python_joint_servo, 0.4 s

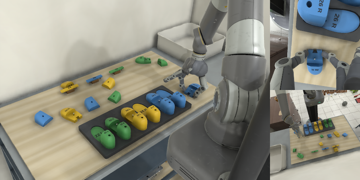R joints 47 38 6 112 -12 39 -59, 430 -310 37, -2 9 -100, 99 15 0, 42, tips 0 -34 175, 30 126 156, 0 32 177, -30 126 155. Torso joints 769. Base. Camera -168 576 781, 60 -54 -59, -64 -76 3
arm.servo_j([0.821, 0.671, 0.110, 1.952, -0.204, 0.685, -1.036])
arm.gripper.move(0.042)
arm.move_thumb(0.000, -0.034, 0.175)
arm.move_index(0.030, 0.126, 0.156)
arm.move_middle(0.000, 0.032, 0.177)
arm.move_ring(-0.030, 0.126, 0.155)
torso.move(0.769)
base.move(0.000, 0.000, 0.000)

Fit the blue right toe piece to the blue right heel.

arm.servo_j([0.824, 0.617, 0.122, 1.961, -0.224, 0.739, -1.072])
arm.gripper.move(0.027)
arm.move_thumb(0.000, 0.003, 0.161)
arm.move_index(0.030, 0.125, 0.156)
arm.move_middle(0.000, -0.021, 0.150)
